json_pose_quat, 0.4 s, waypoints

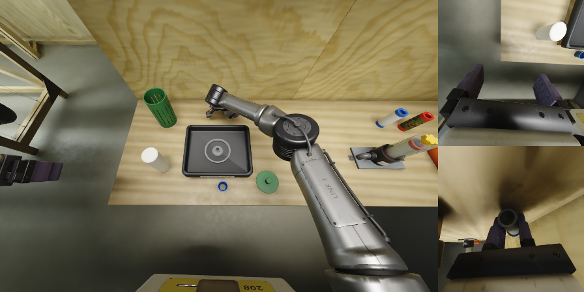R 669 -67 34, 23 -52 -82, 92 40 0, 26. L 291 407 317, 23 -4 -97, -9 -100 2, 94. Base. Head 2 66. Camera 219 2 622, 41 1 -91, 3 -100 0
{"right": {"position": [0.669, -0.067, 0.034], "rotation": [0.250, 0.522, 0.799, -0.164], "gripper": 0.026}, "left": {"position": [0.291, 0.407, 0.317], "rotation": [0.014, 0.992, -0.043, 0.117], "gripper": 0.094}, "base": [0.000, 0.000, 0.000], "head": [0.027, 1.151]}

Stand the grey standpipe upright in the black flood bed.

{"right": {"position": [0.656, -0.063, 0.084], "rotation": [0.206, 0.548, 0.801, -0.122], "gripper": 0.016}}
